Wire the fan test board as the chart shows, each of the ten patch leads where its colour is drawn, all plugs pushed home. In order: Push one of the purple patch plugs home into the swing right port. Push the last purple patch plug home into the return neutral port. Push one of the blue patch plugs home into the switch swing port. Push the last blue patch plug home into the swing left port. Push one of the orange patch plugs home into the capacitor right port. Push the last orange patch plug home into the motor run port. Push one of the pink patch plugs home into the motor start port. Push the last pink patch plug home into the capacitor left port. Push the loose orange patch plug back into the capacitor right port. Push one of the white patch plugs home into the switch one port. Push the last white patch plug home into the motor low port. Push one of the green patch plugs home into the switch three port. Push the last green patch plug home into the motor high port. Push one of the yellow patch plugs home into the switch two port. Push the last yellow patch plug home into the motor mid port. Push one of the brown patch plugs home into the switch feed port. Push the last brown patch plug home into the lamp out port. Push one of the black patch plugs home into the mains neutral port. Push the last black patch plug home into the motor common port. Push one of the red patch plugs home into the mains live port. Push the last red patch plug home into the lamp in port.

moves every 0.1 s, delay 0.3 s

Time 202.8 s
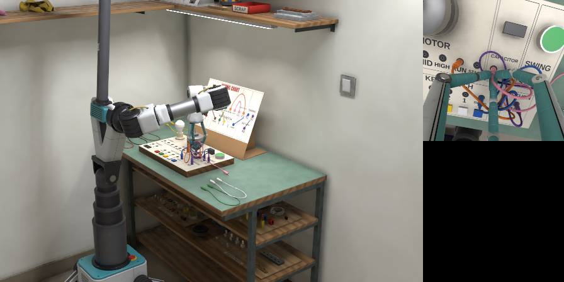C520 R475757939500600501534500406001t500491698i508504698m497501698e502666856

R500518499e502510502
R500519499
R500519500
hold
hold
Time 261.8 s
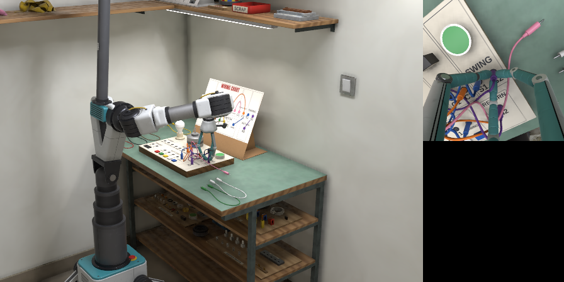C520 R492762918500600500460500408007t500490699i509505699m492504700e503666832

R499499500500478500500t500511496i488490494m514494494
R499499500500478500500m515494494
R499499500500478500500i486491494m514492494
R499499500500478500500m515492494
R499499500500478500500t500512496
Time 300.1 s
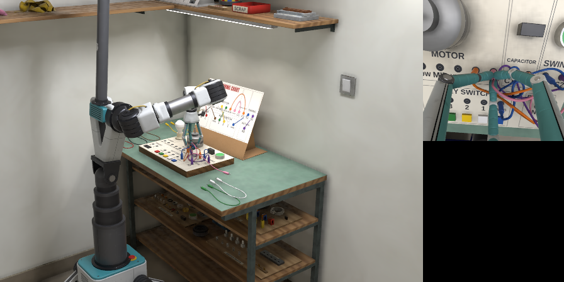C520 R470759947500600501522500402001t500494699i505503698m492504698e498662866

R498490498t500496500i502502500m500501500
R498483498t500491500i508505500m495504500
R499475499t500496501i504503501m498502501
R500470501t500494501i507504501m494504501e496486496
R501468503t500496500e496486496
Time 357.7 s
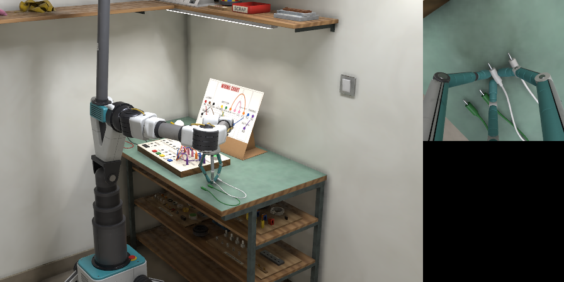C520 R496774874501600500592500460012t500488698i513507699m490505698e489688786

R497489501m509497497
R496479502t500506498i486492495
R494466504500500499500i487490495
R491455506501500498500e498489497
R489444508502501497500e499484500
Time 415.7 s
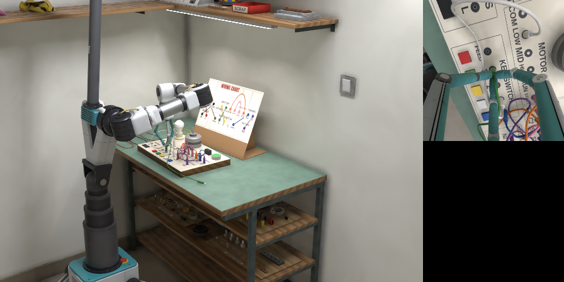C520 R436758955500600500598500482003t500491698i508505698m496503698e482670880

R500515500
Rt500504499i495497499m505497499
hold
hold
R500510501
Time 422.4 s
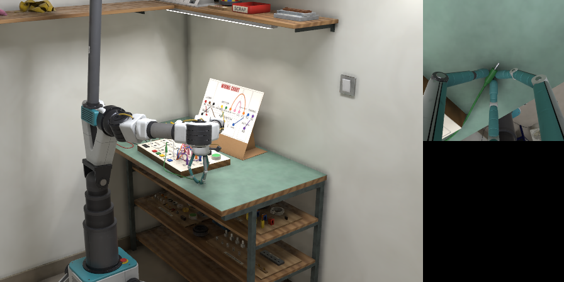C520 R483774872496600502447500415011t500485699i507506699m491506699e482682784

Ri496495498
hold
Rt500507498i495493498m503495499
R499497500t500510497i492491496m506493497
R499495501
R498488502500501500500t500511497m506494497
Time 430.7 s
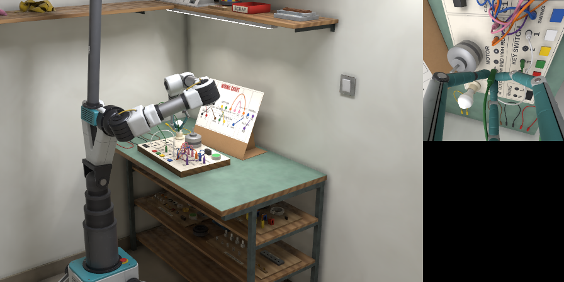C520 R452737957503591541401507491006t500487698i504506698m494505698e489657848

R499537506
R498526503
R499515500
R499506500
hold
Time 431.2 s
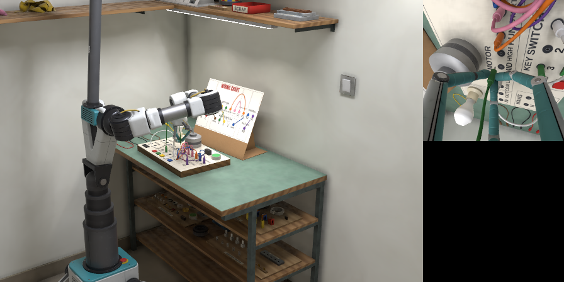C520 R453756965499588548400502492006t500487698i504507698m494505698e492670853

hold
hold
hold
R499500500497500500500
R500500499494500500500
R500500495493500500500
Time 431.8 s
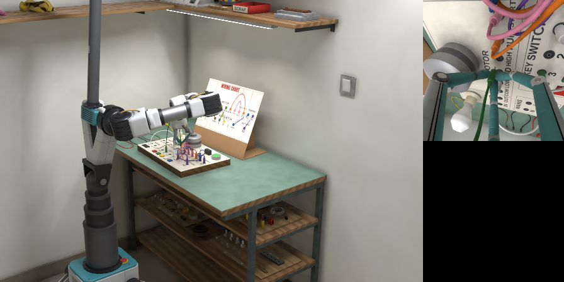C520 R453759965499587548400503492006t500487698i504507698m494505698e493672854

R501500492494500500500
R501501490496500500500
R501502492
R500504496
R499505499
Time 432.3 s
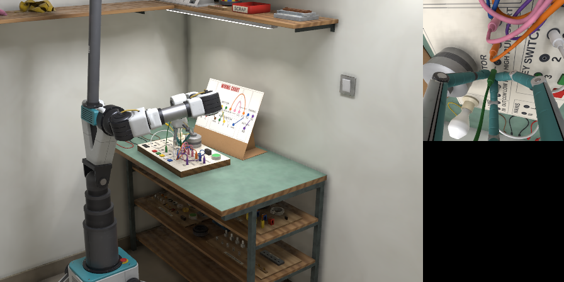C520 R454760963499591542400502492006t500487698i504507698m494505698e492672855

R499505500
R498504500
hold
hold
hold
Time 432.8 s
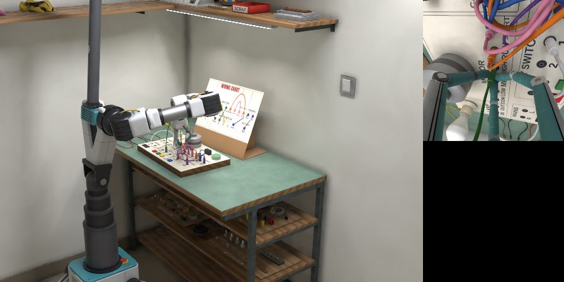C520 R454762962498591541400502492006t500488698i504507698m494505698e493672854

R499502500499500500500
R499504501497500500500
R499505502493500500500
R499506503488500499500
R499504504486500499500
R498503503486500499500
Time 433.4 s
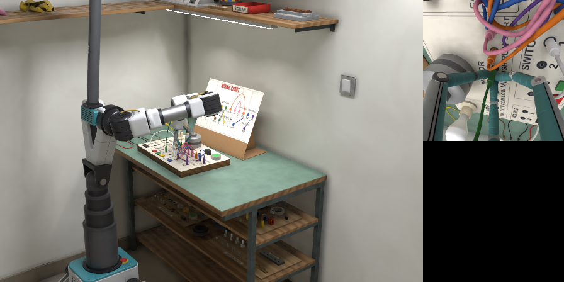C520 R455762962498592540400502492006t500488698i503507698m494504698e493673855

R498503502490500500500
hold
hold
hold
hold
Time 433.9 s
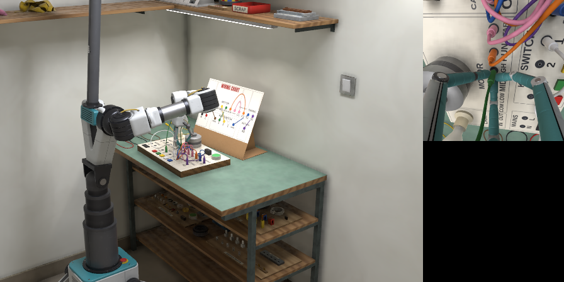C520 R454763962499597524400501492005t500488698i503507698m494504698e489671865

R499502499t500515495i485486492m516490493
R499500500498500500500t500510497i491490495m510493496
R500494501493500499500t500503500i502496499m500499500
R500488503486500499500t500498501i509500501m495502501
R500482505482500499500t500498501i509500501m494503502
R499479505482500499500i508500501m494503502
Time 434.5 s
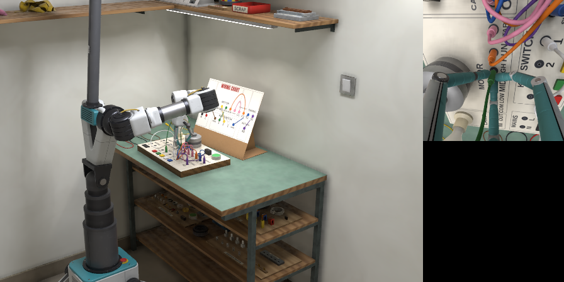C520 R455763962499598522400501492006t500487698i503507698m493505698e489671866

R498484503488500500500i503501501m498501501
Ri500501500
Ri499500500
Rt500502500i497499500m503498500
Rt500505500i496498500m505497500
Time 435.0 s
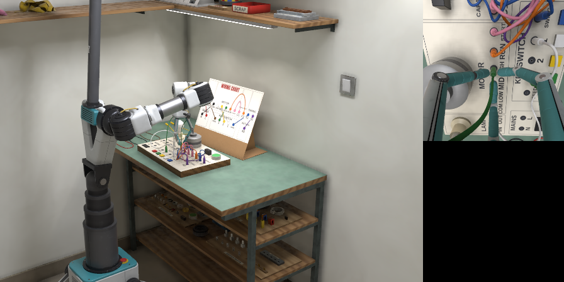C520 R455757962500600500400500492018t500485699i514507700m487508700e483668878

Ri496498500m505497500
Rt500505500i496497500m505497500
Rt500505500i496497500m505497500
Rt500505500i496497500m505497500
Rt500502499i497498499m504498498
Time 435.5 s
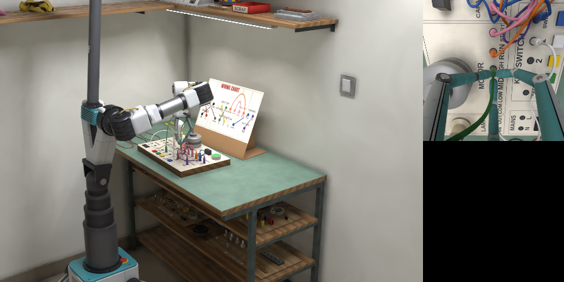C520 R455757962500600500400500492007t500490699i509505700m492505700e483668878

Rt500507497i491495496m510494495
Rt500511496i487493495m514492494
R499501500
R499503500t500509497i489494496m511493495
R499507500t500507498i491495497m510494496
R500511500t500508498i490494496m511493496
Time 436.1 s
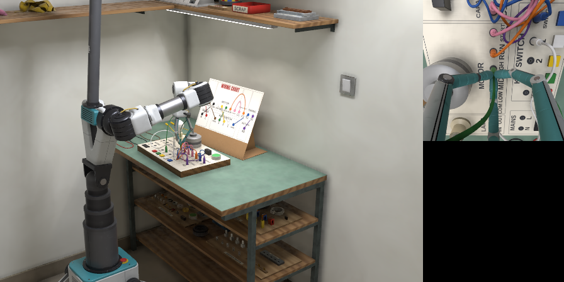C520 R455757962500600500400500492002t500493699i507504700m495504700e483668878

R500514500t500509497i489493495m512493495e500506504
R500516499i488493495m513492495
R500515499
R499515499
hold
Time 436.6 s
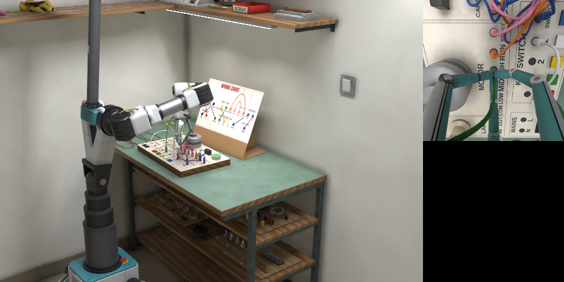C520 R455759962500600501400500492001t500493699i507504699m495503700e483669878

R500514499
hold
hold
R500512499i489494497m511493496
R500509499t500509497m510494496
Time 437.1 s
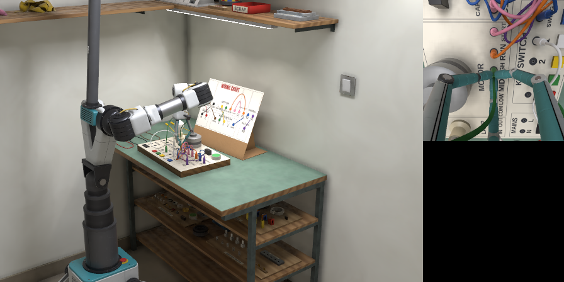C520 R455759962500600501400500492001t500492699i507504699m496503699e483669879

R500505499t500508498i490494498m510494497
R499500499m509494497
R499496498t500503498i494496498m505497498
R499493498t500496499i502501499m496501499
R500487497t500491500i507504500m491505500
R501481496t500490501i508504500m491505500
R502473494t500494501
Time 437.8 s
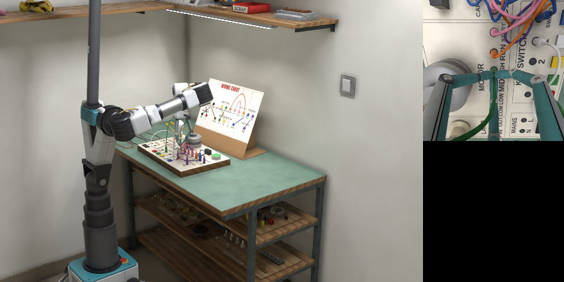C520 R455759962500600500400500492002t500492700i507505700m495504700e482668879

R503468494
R503460494
R502455495
R501451496
R500452498
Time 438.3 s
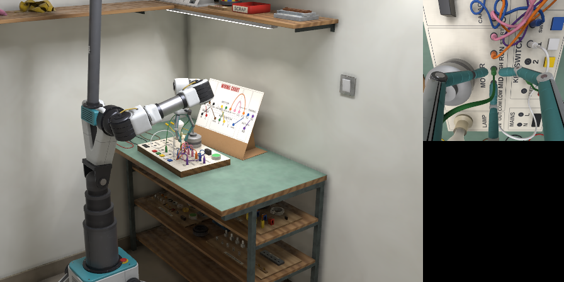C520 R456751960500600500400500492023t500482700i515509699m485509699e483664875

R499460499
R498471500
R498484500
hold
hold
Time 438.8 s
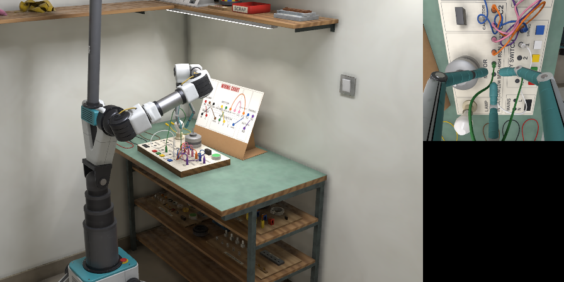C520 R458731958500600501400500492023t500482700i515509699m485509699e481656872

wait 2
R499494500
R498487500
R496478498
R492472496e494485497
R485469491
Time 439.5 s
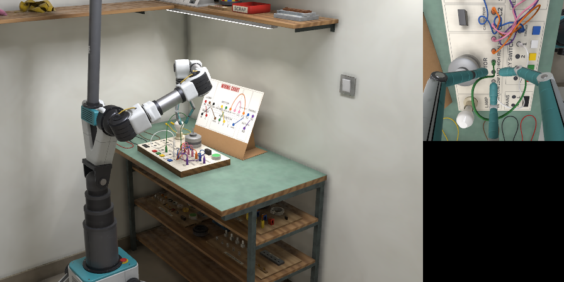C520 R458727958500600500400500492023t500482700i515509699m485509699e481654872

R477469486
R471476481
R469483480
R472491483
R477496486
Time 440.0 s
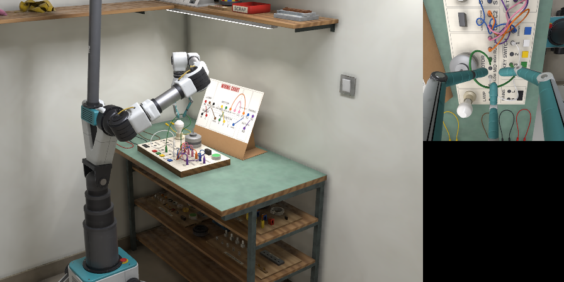C520 R454716956500600500400500492023t500482700i515509699m485509699e478648870

R486499492
R493499496
hold
hold
hold
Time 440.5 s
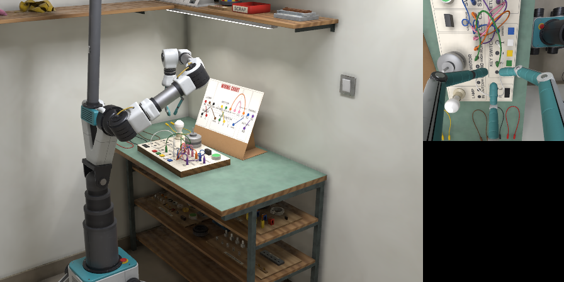C520 R443712949500600500400500492023t500482700i515509699m485509699e478644866

hold
B502501505
B506504514
B510507526
B515510538
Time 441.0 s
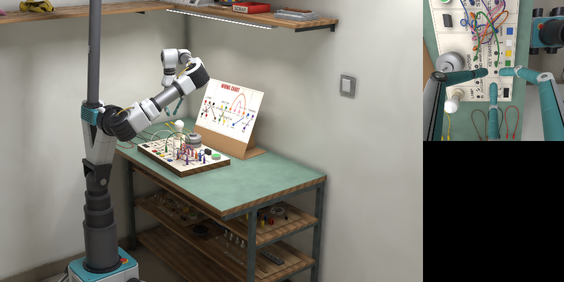C520 R443712948500600500400500492023t500482700i515509699m485509699e478644866

B519512548
B523514557
B525516566
B528518573
B530520578
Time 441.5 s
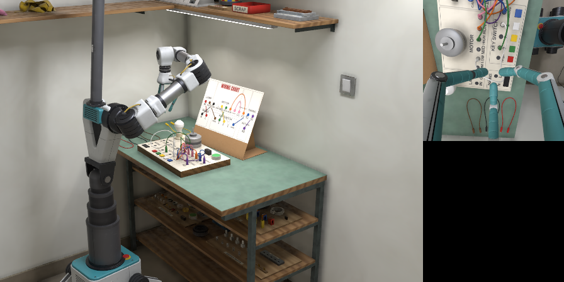C520 R435712966500600500402500479023t500482700i515509699m485509699e479644886

B531521581
B531522582
B532521582
B531521581
B530520577
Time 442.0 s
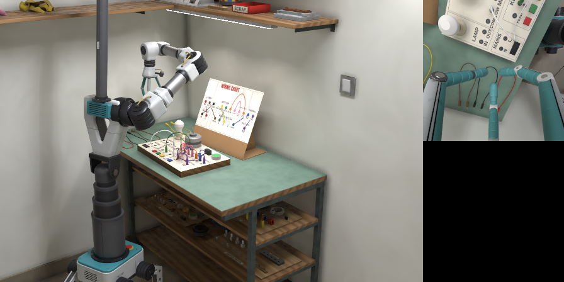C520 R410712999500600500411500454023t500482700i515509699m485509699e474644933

B527519572
B525516565
B522514557
B518511547
B514509537
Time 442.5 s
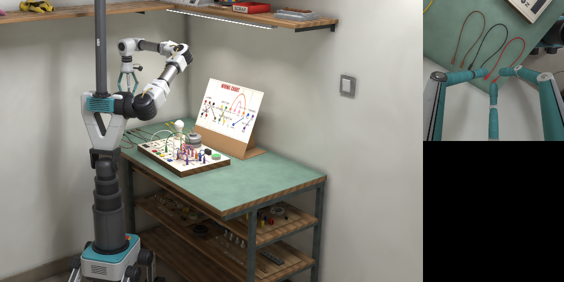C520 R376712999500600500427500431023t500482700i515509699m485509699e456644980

B510506526
B506503514
hold
hold
hold
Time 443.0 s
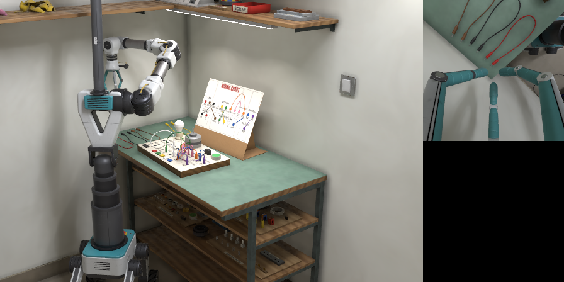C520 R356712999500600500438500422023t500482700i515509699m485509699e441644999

hold
hold
hold
hold
hold
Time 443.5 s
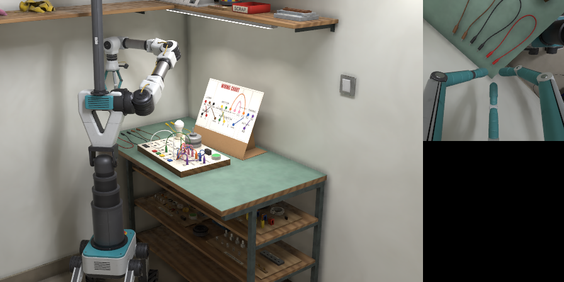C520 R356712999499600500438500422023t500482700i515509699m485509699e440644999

hold
R506500500
R515501501
R530504504500498500500
R543506506500495500500
R557508508500488500500
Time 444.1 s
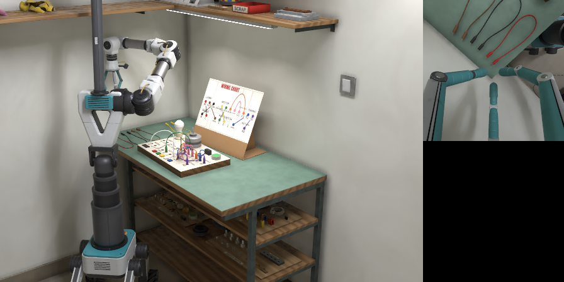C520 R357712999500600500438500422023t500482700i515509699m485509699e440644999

R568509509500480500500
R574510510500470499500
R577510510500462499500e553527475
R577510510500456499500e549525472
R576510511500452499500
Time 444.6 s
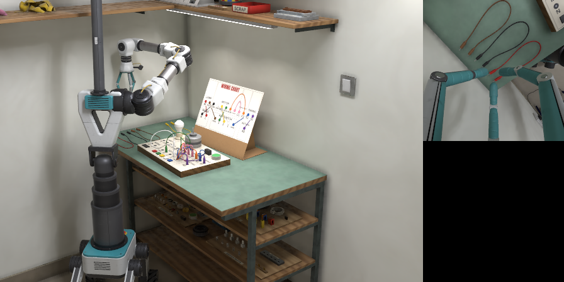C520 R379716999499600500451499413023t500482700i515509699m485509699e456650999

R576510511501450499500
R575511512501449499500
R572510514501449499500
R565510517500449499500e521518481
R551509527500449499500e509511493
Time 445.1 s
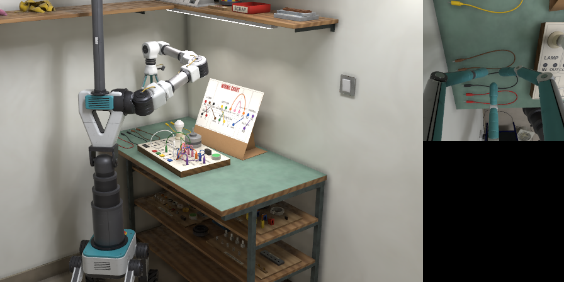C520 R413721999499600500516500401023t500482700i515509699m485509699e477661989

R535509537500448499500
R514507551501448499500
R498507561501448499500
R485507568501449499500
R481510570501449499500
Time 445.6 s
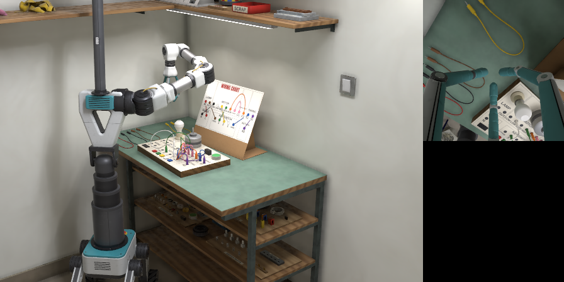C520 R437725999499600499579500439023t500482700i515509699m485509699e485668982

R482517564501450499500
R488527556501452500500
R496540544502457500500
R503549534502464500500
R508553523502474500500
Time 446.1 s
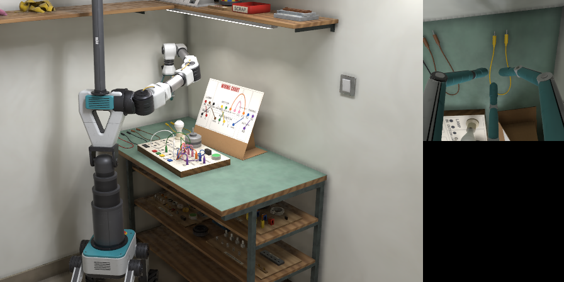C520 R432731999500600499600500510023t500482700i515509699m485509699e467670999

R511550515501483499500
R509542508500491499500
R505530505
R503515501
hold
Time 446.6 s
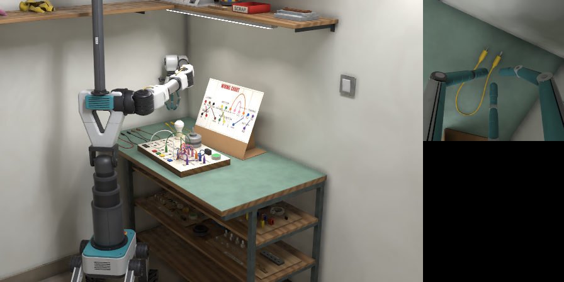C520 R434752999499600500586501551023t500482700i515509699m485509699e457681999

R499500499
hold
hold
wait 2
R499498498
hold
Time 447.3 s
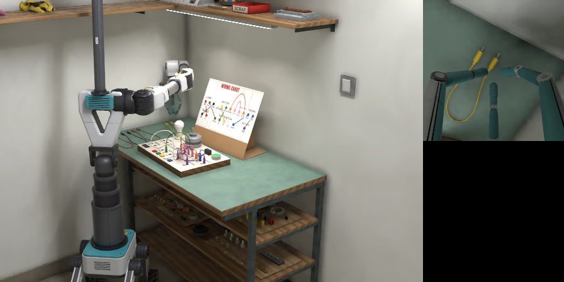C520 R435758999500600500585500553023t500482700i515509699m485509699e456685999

R499498498
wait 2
R499506498501500500500
R499514498502501500500
R499527498504501500500
R499534499505501500500
R498534499504501499500
R499529500
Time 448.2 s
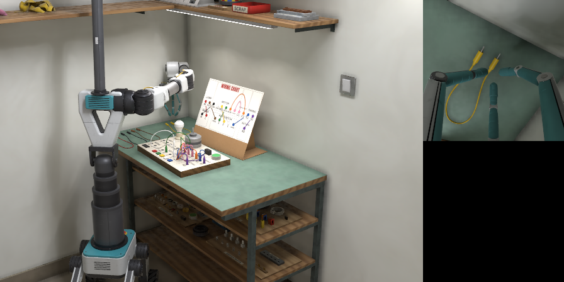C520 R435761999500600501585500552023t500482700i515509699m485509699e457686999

R498519500
R499511499
R499504499
hold
hold
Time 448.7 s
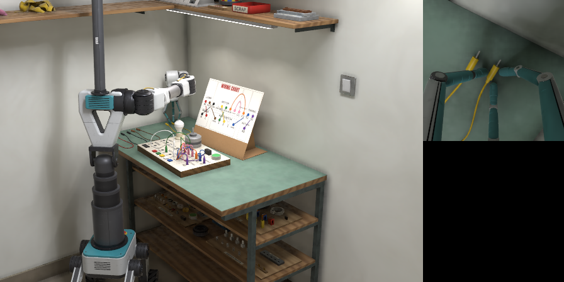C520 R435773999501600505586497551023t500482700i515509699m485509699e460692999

Rt500506500i496498500m504497500
hold
Rt500506500i496498500m504497500
Rt500501499i500499500m505498500
Rt500505498i496497498m504498498
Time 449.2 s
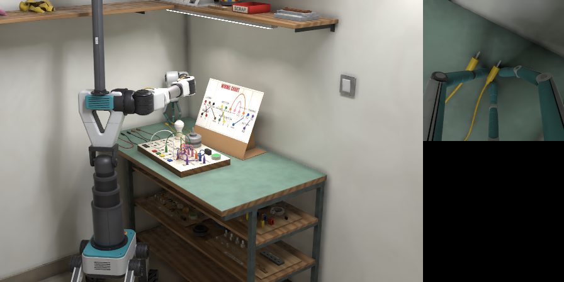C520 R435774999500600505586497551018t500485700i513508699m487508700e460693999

Rt500508497i493496497m507496497
Rt500507498
Ri496497499m505495498
Ri498496500
Rm504494498
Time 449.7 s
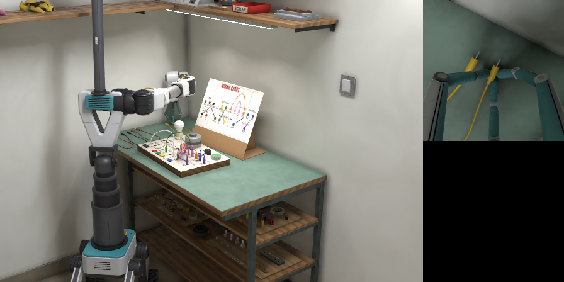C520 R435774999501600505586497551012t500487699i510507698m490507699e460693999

hold
hold
R499498499t500510497i494494497m508492496
R499496499i493493497m509491496
R499492498t500509497i495494497m507492496
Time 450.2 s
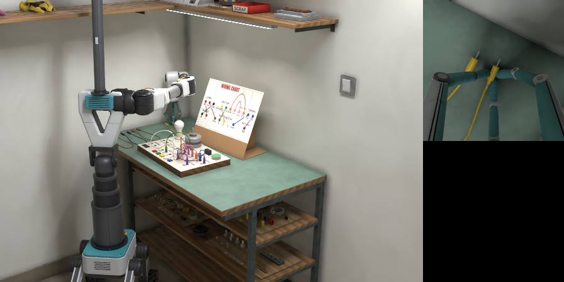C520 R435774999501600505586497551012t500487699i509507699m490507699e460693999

R498486496499500500500t500507498i498496498m505493497
R496479491498500500500
R494474486497501500500t500508498i498496499m504493498e504487496
R491471476497502500500e512483491
R488469465497505500500
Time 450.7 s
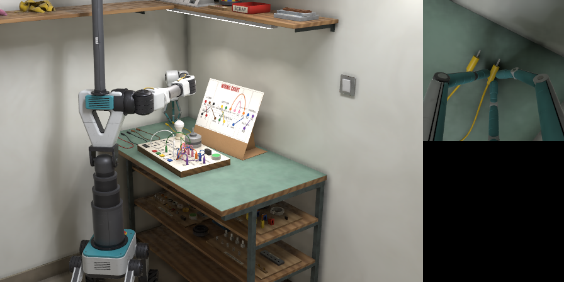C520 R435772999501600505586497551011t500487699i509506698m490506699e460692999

R484468453497509501500
R480469444498513501500
R477471437499518501500t500510497i497495498m505491497
R475472433499522500500i495494498m506490497
R475472431499524500500t500511496i494494497m508490496
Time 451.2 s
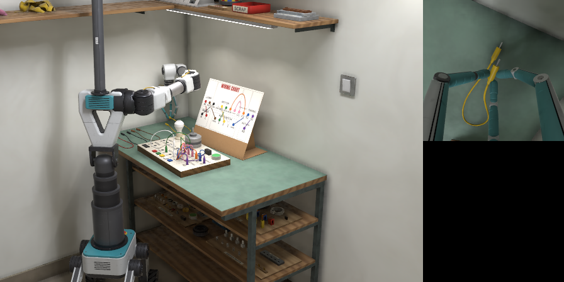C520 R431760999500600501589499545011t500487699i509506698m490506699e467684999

R474472430499525500500e524485472
R475472430499526501500i495494498
R474472430499526501500t500510497i496494498m507490496
R474473431498526501500
R475474433498525500500
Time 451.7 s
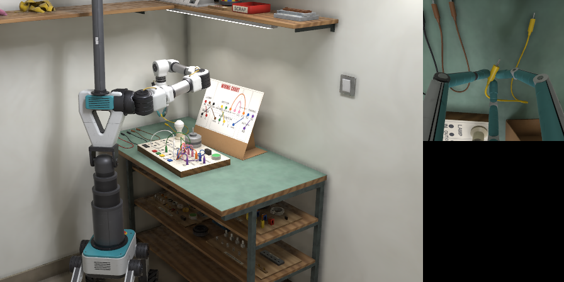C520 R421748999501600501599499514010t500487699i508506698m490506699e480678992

R478477441499522500500e509489484
R481480450499518500500e507489487
R486485462499514501500e505491489
R490490473499510501500t500508498i500496500m504493498
R494494485
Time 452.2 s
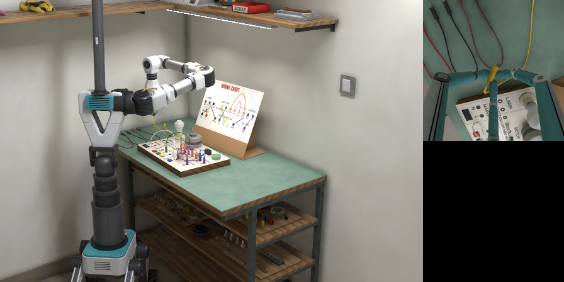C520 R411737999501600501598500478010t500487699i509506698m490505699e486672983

R496497493499502500500t500508497
Rt500510497i499495499
hold
hold
Rt500508497
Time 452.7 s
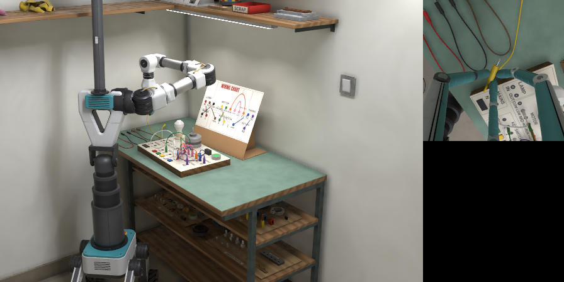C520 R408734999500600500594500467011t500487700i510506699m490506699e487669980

hold
hold
R499499500
hold
hold
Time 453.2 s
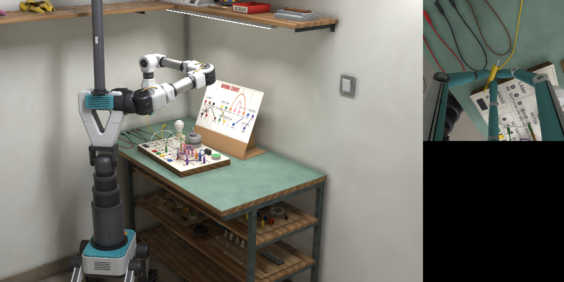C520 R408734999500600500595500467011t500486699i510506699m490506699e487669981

B500501497
B499503489
B498506476
B497509463
B496512452
B495515442
B494517433
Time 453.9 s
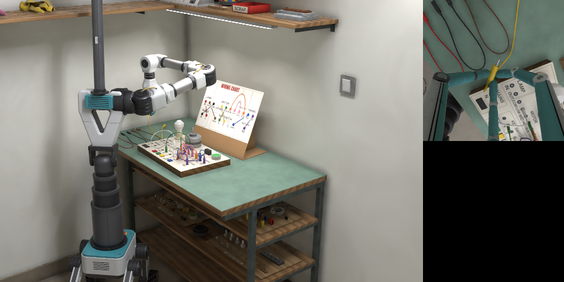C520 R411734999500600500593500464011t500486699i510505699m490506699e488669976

B494519426
B494520421
B494521419
B493520420
B494520422
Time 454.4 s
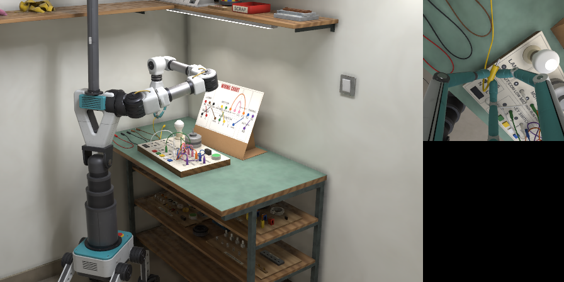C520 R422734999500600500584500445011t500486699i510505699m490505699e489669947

B494518426
B495517432
B495515441
B496513451
B497509463
